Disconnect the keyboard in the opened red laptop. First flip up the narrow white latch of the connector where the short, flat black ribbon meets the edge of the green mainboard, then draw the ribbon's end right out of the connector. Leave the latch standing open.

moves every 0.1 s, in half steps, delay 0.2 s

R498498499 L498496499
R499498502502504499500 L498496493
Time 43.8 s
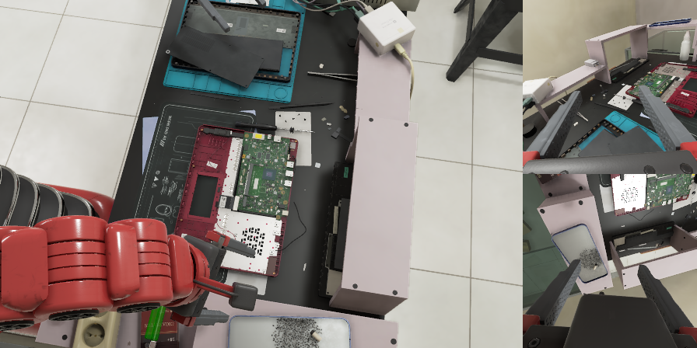C566 R491683290534593512539475589080e422637277 L492722433560516422420508441080e416678475

R504496509505508495495 L498496485502502501491
R511496522510516492500e499524518 L500498471504502501500
R518494532516524488500e509550542 L502498457505504504500
R523496544523532486495e515574573 L503498443505504504491
R528498556530542483500e515582602 L505500431507506506500
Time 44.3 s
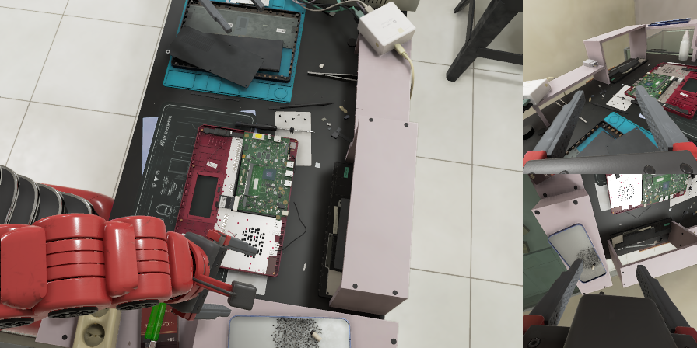C566 R493683293537592513543470585075e422641280 L492722430559517421419509441071e418676473

R530502564535552485495e517576619 L504502418509506507490
R529506568541556486500e515574625 L501504413511508507500
R525510567545558488496e511570617 L503506416511508507491
R524516565546556490500e505570601 L502506418511508507500
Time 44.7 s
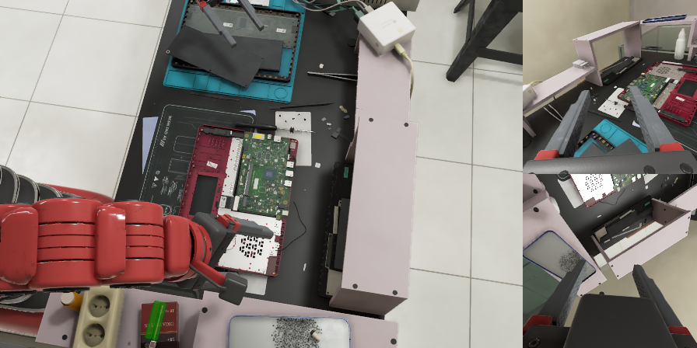C566 R498682303550585518559451564065e425654299 L494723417556522420417508445052e422671465

R522516562546556492495e496562590 L504506418509508507491
R518520561545556494500 L503510422511508507500
R515524560547554496495 L504512424511508507491
R511530557549554497500 L504512426511508507500
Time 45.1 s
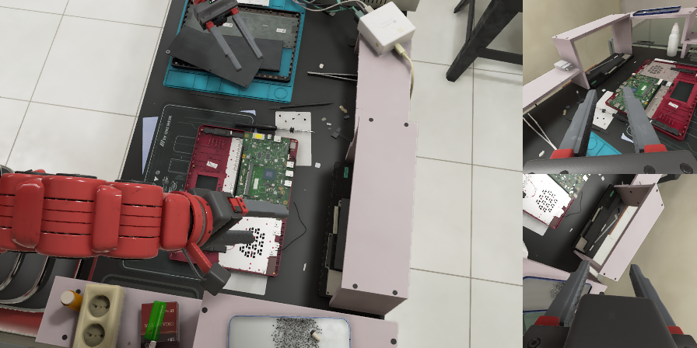C566 R503685314562575522571434524056e425665315 L495725403550530419414507449034e426668455

R510534555548554499495e474552570 L503514430511508505490
R504540553548554499500 L502516434511508505500
R501544550548554501495 L503518437509508507493
R497548547548556501500 L502520438509508507500
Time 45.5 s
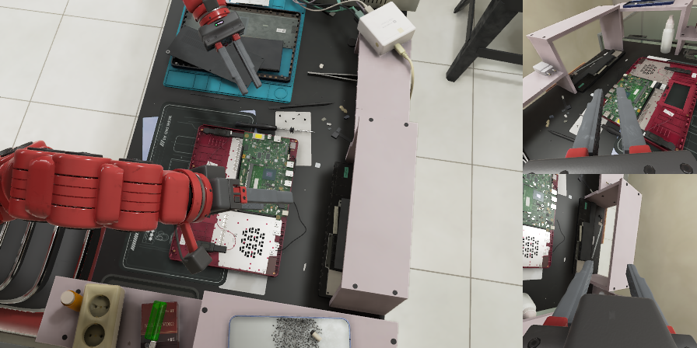C566 R505691325570568521571433480046e420674328 L496728390545537419411507454015e431666446

R491556547548556505497 L502522440509508507494
R487558548547556503500 L501524444511508507500
R481562547547556503500 L502526449511508507500
R475568545545558502500 L501528451511506507500
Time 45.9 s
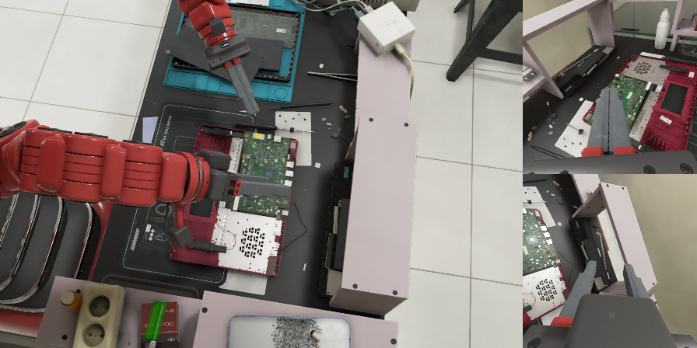C566 R505700333575564516558446439038e412681341 L497732379539543418409505460000e436666438

R467578543545558504500e446564552 L501528452511508507500
R460588541543558502500e437572549 L500530454511508507500
R454596537540560499500e430578545 L500532461511508507500
R444610536538558496500e420580540 L500536463511508507500
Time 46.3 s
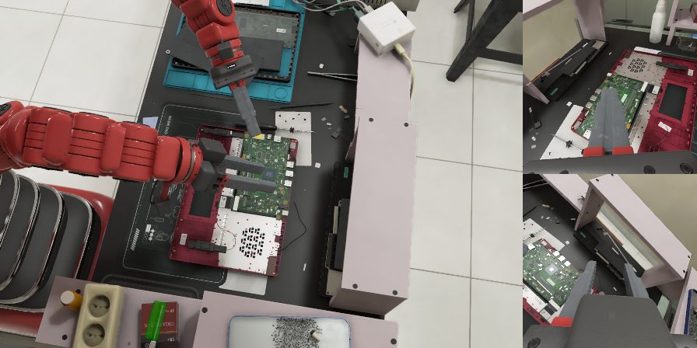C566 R501714342578562506532469411038e401691351 L497737371533549419407503464000e442666431

R441610532535554493500 L501536467511508507500
R441608525530546490500 L500534471511506505500
R452592518522536489500 L501530475509506505500
R461570512515524492500 L499522481
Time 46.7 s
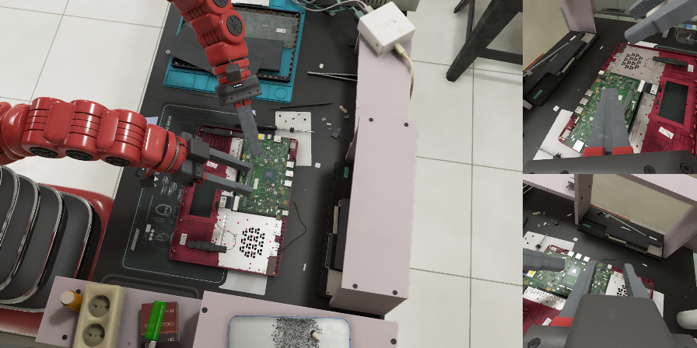C566 R492733348579560493499490400038e387704358 L498744365526555421405501470000e448669425

R475544508510514494500 L499514489503502503500
R487522503505508495500
L499500498502500501500
hold
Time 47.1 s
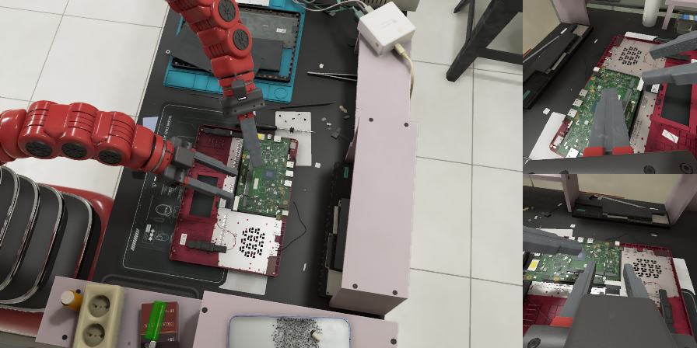C566 R486745350581557487484499401038e380711359 L498748362523558422404500472000e450670423

hold
hold
hold
hold
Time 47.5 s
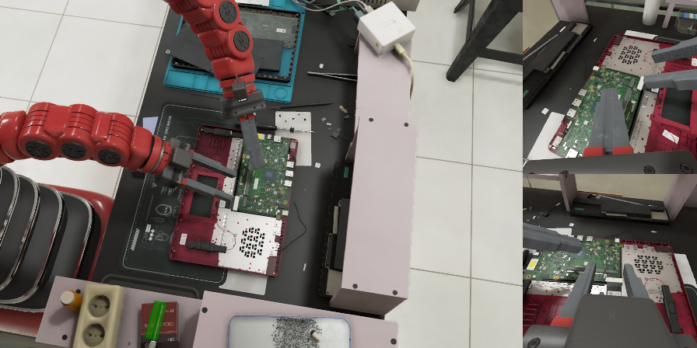C566 R485746350581557486483500401038e380711358 L498748362523559422404500472000e450670422

R497496497 L496494499
L494492498
R497496497
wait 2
R499500498 L497502495
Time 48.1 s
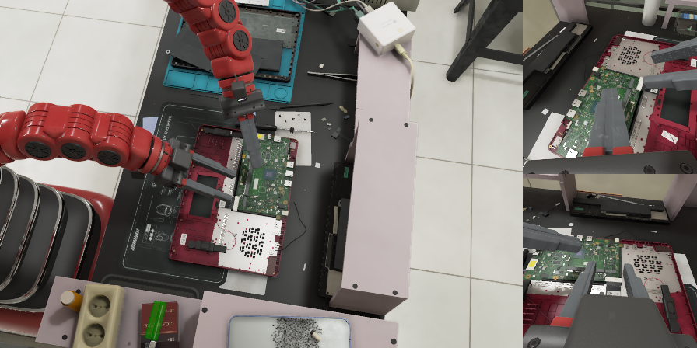C566 R485746350581557486483500401038e379711358 L498748362523559422404500472000e450670422

R500506494 L498510493
R503516490 L497522489
R503524488 L497530487
R503532488 L497534487
